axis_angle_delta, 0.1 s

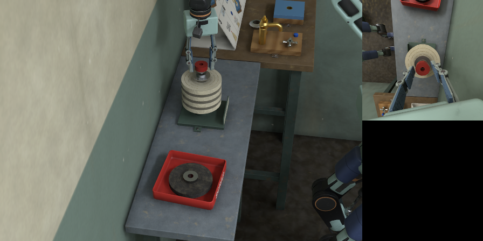R 599 -113 1058, -1 0 -100, 98 20 -1, 53. Base. Camera 530 1445 2164, 7 -76 -65, -100 -6 -3

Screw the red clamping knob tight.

position: 0.0 0.1 0.0; rotation: 0.00 0.00 1.00 25.7
base: 0.0 0.0 0.0
